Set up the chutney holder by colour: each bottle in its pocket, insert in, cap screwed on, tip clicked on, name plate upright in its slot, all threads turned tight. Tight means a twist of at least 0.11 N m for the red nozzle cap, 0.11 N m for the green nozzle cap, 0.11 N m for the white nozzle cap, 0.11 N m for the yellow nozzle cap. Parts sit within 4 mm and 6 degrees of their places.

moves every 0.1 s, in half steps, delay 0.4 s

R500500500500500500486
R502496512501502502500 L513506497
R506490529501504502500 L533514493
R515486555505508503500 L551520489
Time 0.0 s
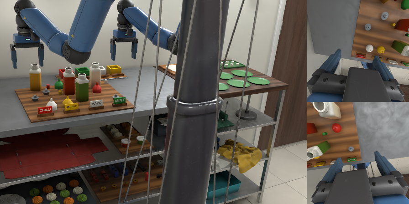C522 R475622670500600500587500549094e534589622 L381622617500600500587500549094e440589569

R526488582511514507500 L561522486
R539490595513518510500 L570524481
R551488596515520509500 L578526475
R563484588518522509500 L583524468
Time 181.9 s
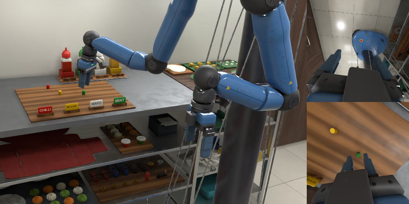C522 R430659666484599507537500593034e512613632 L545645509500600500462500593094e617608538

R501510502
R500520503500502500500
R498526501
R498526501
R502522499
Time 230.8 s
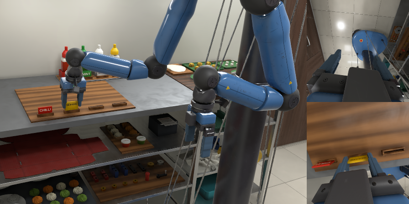C522 R426658614488597523588500547056e511613617 L545645509500600500462500593094e617608538

R539466616
R538476619
R537480620502502499500
R537484620
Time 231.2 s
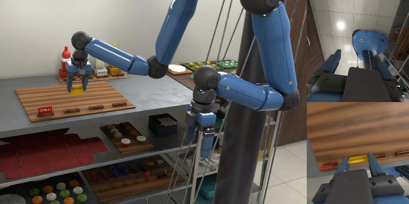C522 R431645631488597522588500547056e514615622 L545645508500600500462500593094e617608538

R538488622
R538490622
R537492623
R535496624
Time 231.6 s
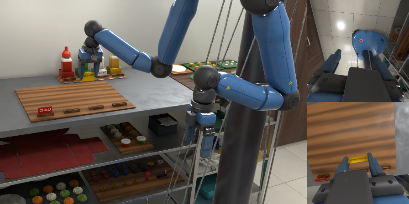C522 R439639657488597522588500547056e517615628 L545645509500600500462500593094e617608538

R535498621
R535502621
R534506623
R534510623
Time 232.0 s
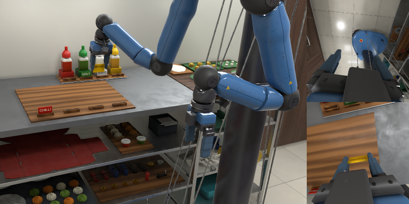C522 R447637684488597522588500547056e516614635 L545645509500600500462500593094e617608538

R532516624
R530528621
R529540614
R525556596
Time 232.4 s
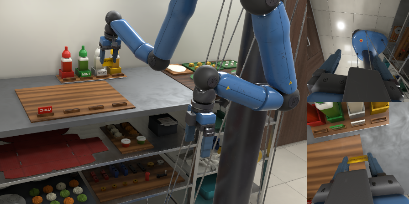C522 R455638710488597522588500547056e514611647 L545645508500600500462500593094e617608538

R516568573
R508564540
R503548513501502502500
R500526500
